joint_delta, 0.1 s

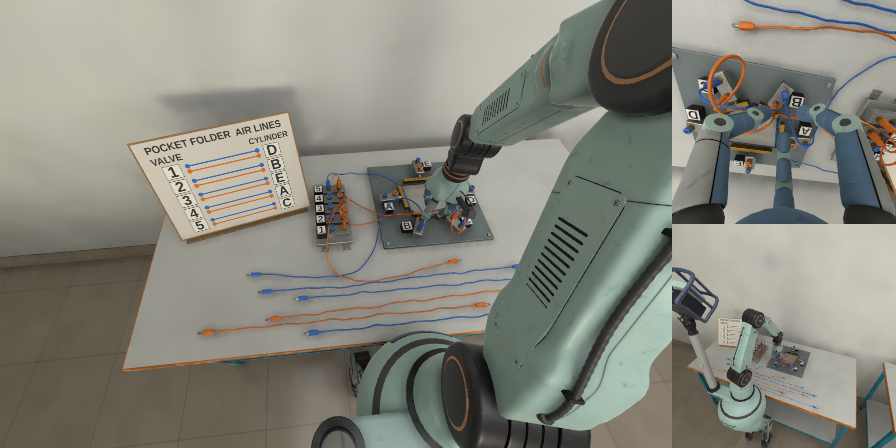R joints 13 21 122 2 32 -86, 396 -91 964, 1 0 -100, 33 95 0, 33, tips 0 -25 147, 21 12 147, -21 12 147. Torso joints 315. Base. Head -5 60. Camera 35 204 1551, 50 -4 -87, -9 -100 0

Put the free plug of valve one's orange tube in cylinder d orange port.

R490489543395469576500t500500500i500500500m500500500 B500500500
